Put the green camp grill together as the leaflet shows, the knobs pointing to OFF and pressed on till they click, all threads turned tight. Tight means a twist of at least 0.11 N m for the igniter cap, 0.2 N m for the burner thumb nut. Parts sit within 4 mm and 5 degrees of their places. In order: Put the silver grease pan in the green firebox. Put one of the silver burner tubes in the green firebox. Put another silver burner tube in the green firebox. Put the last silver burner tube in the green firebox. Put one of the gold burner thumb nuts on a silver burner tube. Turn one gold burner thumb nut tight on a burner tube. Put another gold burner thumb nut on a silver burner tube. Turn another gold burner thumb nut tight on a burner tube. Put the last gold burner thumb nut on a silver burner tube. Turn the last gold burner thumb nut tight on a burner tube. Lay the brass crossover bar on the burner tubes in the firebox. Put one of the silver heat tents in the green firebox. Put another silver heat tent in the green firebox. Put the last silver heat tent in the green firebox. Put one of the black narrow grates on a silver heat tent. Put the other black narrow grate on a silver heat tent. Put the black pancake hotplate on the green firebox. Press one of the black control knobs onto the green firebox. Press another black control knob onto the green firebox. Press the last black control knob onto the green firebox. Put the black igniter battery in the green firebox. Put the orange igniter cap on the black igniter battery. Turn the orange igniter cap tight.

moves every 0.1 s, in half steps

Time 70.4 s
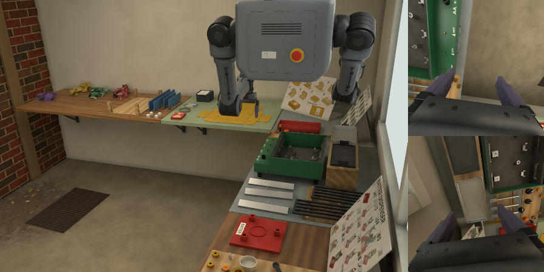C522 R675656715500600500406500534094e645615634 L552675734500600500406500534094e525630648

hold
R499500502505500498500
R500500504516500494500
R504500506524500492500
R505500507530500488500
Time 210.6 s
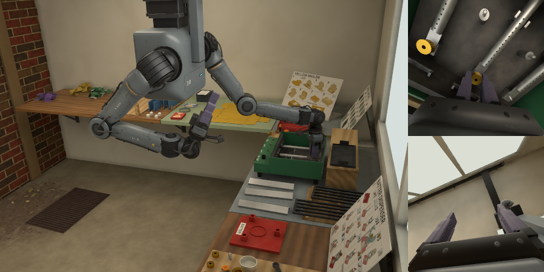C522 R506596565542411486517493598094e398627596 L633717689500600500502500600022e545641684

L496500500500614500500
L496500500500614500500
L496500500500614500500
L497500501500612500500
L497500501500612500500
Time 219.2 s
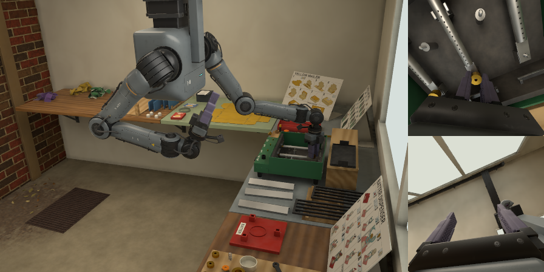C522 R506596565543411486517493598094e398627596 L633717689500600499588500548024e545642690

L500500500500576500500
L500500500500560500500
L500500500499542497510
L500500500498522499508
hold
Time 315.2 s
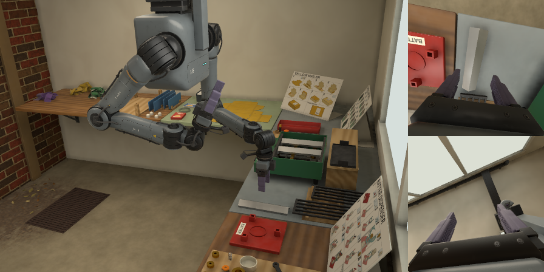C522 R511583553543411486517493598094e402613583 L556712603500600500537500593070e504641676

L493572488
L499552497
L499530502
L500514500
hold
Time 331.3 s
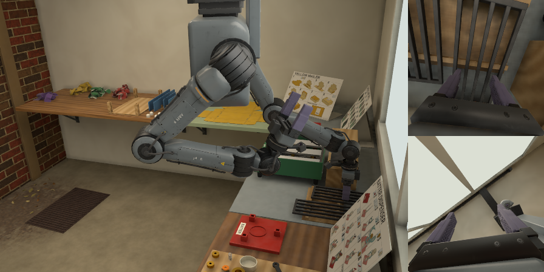C522 R569583508545411498491493599094e456613509 L649728610500600500539500592066e571631624

L502526501
L502516501
hold
hold
hold
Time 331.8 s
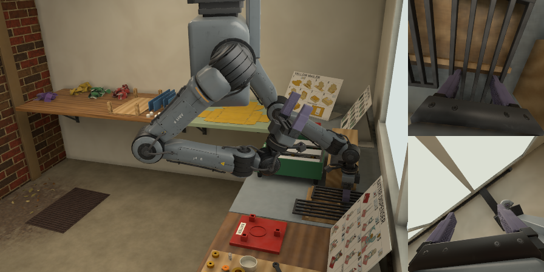C522 R569583508545411498491493599094e456613509 L649732610500600500539500592066e574629623

L497484501
L491468505
L470476512
L451492519
L448504521
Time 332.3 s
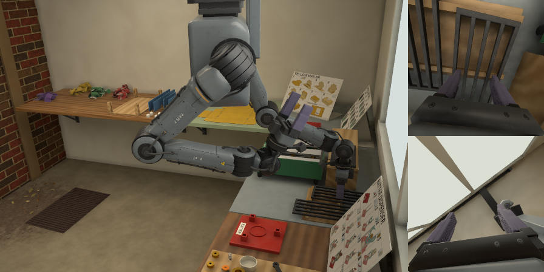C522 R569583508545411498491493599094e456613509 L641728613500600500539500592066e562635627

L458512518
L477520511
L494526504
L500518500
hold
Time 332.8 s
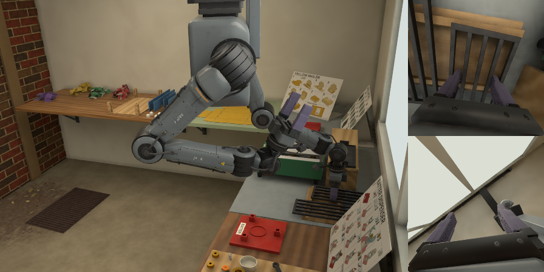C522 R569583508545411498491493599094e456613509 L637732615500600500539500592066e558636628

hold
hold
hold
L500500500500500500480
hold
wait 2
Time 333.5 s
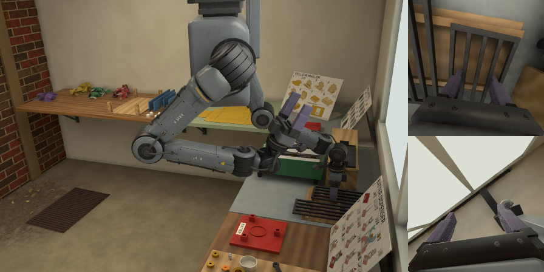C522 R569583508545411498491493599094e456613509 L637732615500600500539500592060e558636628

hold
hold
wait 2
L501476498
L501450498
L507422499
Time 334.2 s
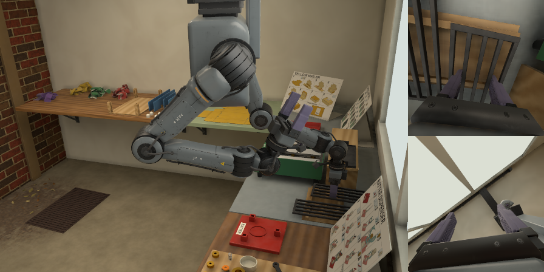C522 R569583508545411498491493599094e456613509 L636727614499600500539500592060e556637628

L506400501
L503390504
L501394507
L498404528
L495418551
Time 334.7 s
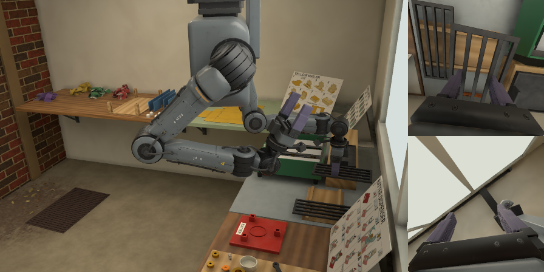C522 R569583508545411498491493599094e456613509 L636701617500600500539500592060e548639623

L491444578501498498500
L488470594
L483486603
L483494600500498500500
L484496601
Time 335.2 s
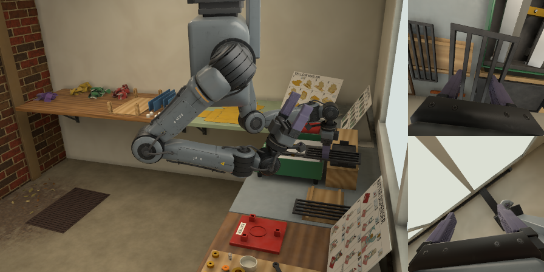C522 R569583508545411498491493599094e456613509 L632694642499600500538500593060e546640624

L486494602501498498500
L486492602
L484494601501498498500
L483494600
L483494600
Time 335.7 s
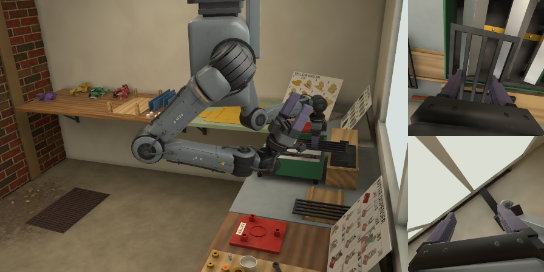C522 R569583508545411498491493599094e456613509 L627693670500600500537500593060e549639631

L485494599501498498500
L487494600
L483494603500498500500
L483492600
L484492601499498497500
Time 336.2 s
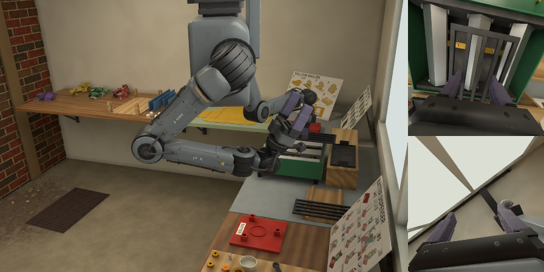C522 R569583508545411498491493599094e456613509 L622693698499600500536500593060e554635644

L485496599
L486506593501498498500
L488520581
L492530549
L498532519
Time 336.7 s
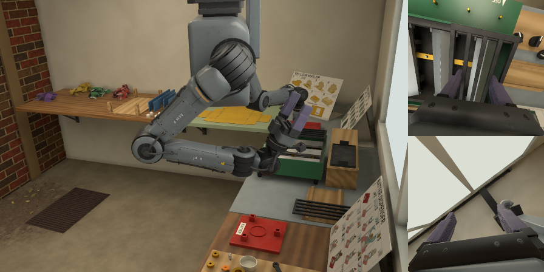C522 R569583508545411498491493599094e456613509 L618698721500600500535500594060e556628661

L502524501
L501510498
hold
L502496501
hold
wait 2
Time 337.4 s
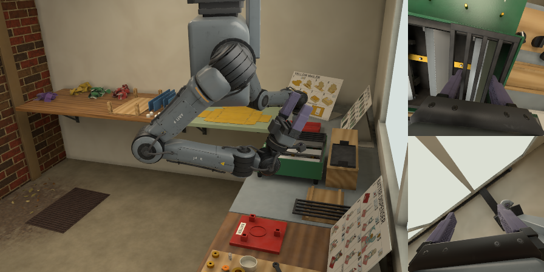C522 R569583508545411498491493599094e456613509 L618702721500600500535500594060e556628662

L502494501499500497500
hold
hold
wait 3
L503494504
hold
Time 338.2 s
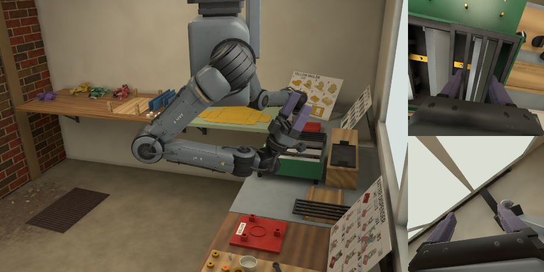C522 R569583508545411498491493599094e456613509 L618702721500600500535500594060e556628662

hold
L502496501
hold
L503496504
L503496508
L504498511
L506498510
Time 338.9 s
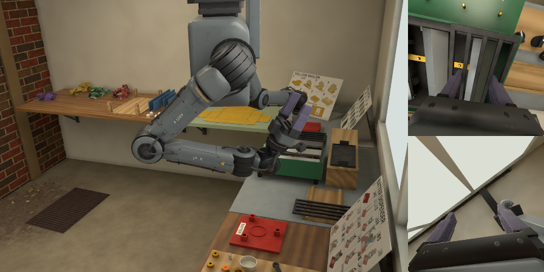C522 R569583508545411498491493599094e456613509 L619702722500600500535500594060e556627663

L505498509
L505498509
L503500508500498500500
L503504504
L502506501499500497500
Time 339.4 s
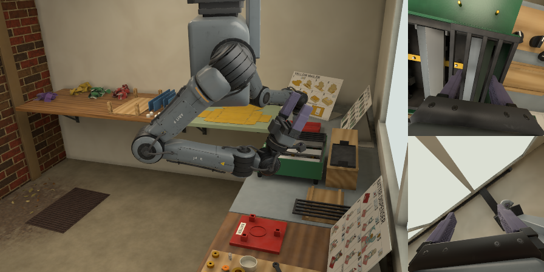C522 R569583508545411498491493599094e456613509 L619703724500600500534500594060e557625665

L500506500
L501504503
L503504504
L503504504
L503504504
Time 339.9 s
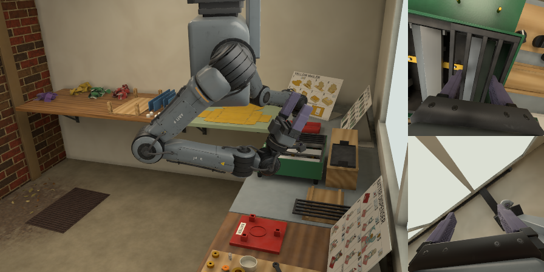C522 R569583508545411498491493599094e456613509 L619707724500600500534500594060e558624666

L503502504
hold
hold
L502500501500500500510
L502500501500500500507
hold
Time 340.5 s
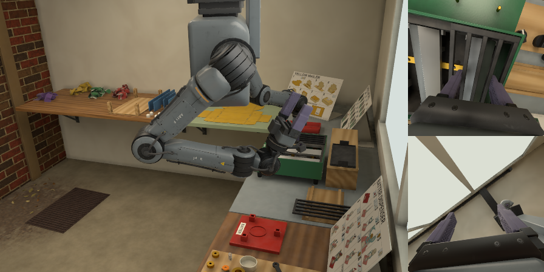C522 R569583508545411498491493599094e456613509 L620707724500600500534500594067e558624667

hold
hold
hold
L500502500
hold
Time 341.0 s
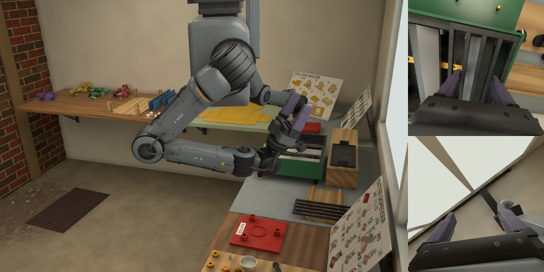C522 R569583508545411498491493599094e456613509 L620707724500600500534500594067e559623667

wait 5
L499500497
hold
hold
L500500500
hold
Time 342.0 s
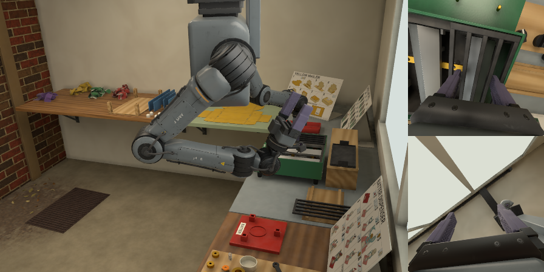C522 R569583508545411498491493599094e456613509 L620707724500600500534500594067e558624667

L500496500
L500476500
L500454491
L499450462
L497458428
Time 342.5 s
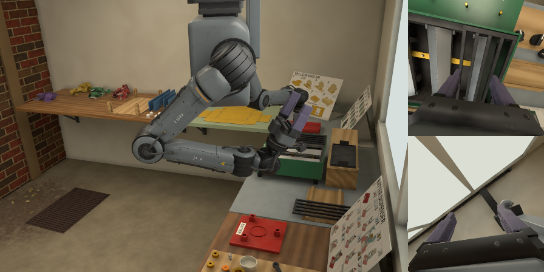C522 R569583508545411497491492599094e456613509 L620698718500600500534500594067e556628661

L496478403
L498496394
L497504392
L497504392
L498504390
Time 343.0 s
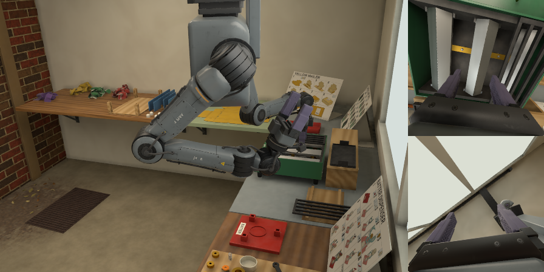C522 R569583508545411497491493599094e456613509 L619697689500600500534500594067e549638639

L498504390
L499504393
L498502394
L498502394
L497504392
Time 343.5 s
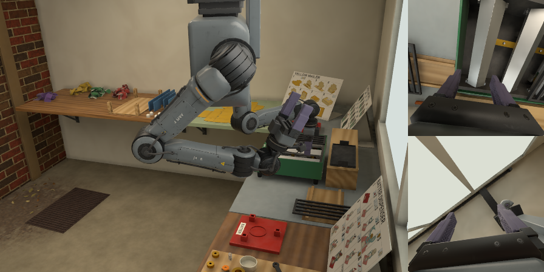C522 R569583508545411498491493599094e456613509 L618697659500600500534500594067e538641625

L497504392
L498502394
L498502394
L499502393500500500500
L499504393
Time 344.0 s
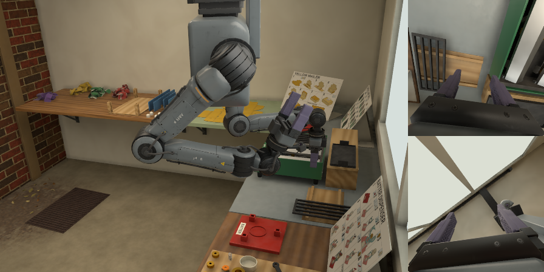C522 R569583508545411498491493599094e456613509 L617698629500600501534499594067e529641621

L498504394
L498502394
L499502393
L499506393
L499512395
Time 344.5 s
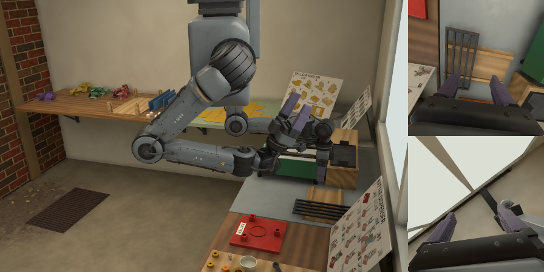C522 R569583508545411498491493599094e456613509 L617699602500600501534499594067e530641622

L498536408
L497562428
L499586457
L502594483
L499580497
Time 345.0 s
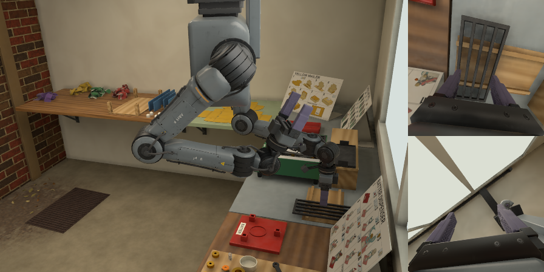C522 R569583508545411498491493599094e456613509 L616719585500600501534499594067e538641624

L499558502
L501534503
L500514500
L500504500
hold
hold
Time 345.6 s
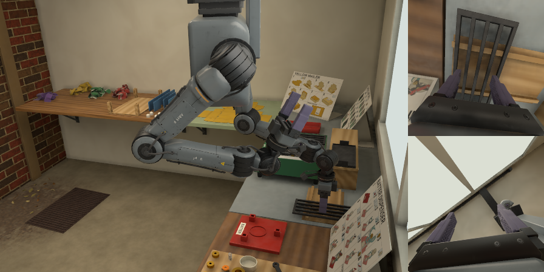C522 R569583508545411498491493599094e456613509 L616726585500600500534500594067e541640625

L500500500
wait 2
L500512500e511498505
L500526500
L502528501
L500524500
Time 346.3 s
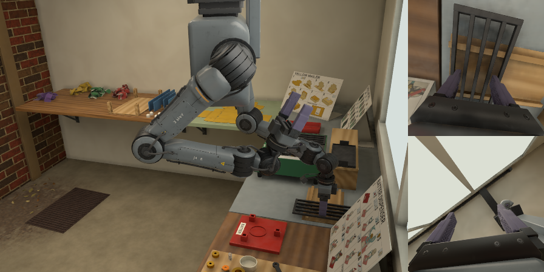C522 R569583508545411498491493599094e456613509 L616730586500600500534500594067e544640625

L500514500
hold
hold
L500500500500500500480
hold
hold
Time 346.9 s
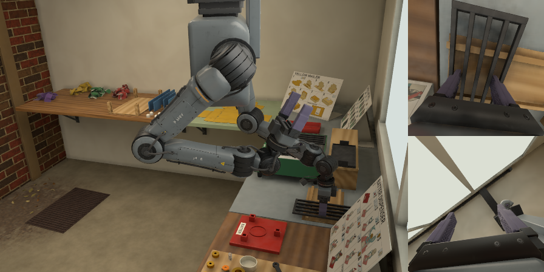C522 R569583508545411498491493599094e456613509 L616732586500600500534500594062e545640625

hold
hold
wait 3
L501478498
L501452498
L503422499
